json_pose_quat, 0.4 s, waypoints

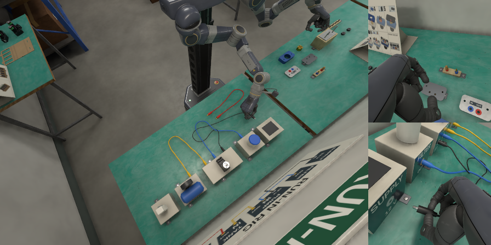R 553 -120 48, 35 3 -93, 9 -100 0, 1, tips 18 34 106, 19 56 108, 7 45 63, -10 42 56, -22 42 51. L 408 443 229, 25 -27 -93, -73 -69 0, 14, tips 17 -26 107, 17 -67 108, 6 -43 74, -10 -40 66, -22 -39 59. Base. Camera 716 -603 1004, -37 13 -92, 57 81 -11
{"right": {"position": [0.553, -0.120, 0.048], "rotation": [0.008, -0.983, -0.043, -0.181], "gripper": 0.001, "thumb": [0.018, 0.034, 0.106], "index": [0.019, 0.056, 0.108], "middle": [0.007, 0.045, 0.063], "ring": [-0.010, 0.042, 0.056], "little": [-0.022, 0.042, 0.051]}, "left": {"position": [0.408, 0.443, 0.229], "rotation": [0.076, 0.902, -0.388, 0.173], "gripper": 0.014, "thumb": [0.017, -0.026, 0.107], "index": [0.017, -0.067, 0.108], "middle": [0.006, -0.043, 0.074], "ring": [-0.010, -0.040, 0.066], "little": [-0.022, -0.039, 0.059]}, "base": [0.000, 0.000, 0.000]}

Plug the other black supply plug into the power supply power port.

{"right": {"position": [0.564, -0.112, 0.034], "rotation": [-0.003, -0.983, 0.007, -0.182], "gripper": 0.000, "thumb": [0.018, 0.041, 0.102], "index": [0.020, 0.049, 0.104], "little": [-0.021, 0.042, 0.051]}, "left": {"rotation": [0.077, 0.902, -0.388, 0.173], "thumb": [0.017, -0.027, 0.106], "index": [0.017, -0.068, 0.108], "ring": [-0.010, -0.040, 0.065], "little": [-0.021, -0.039, 0.059]}}
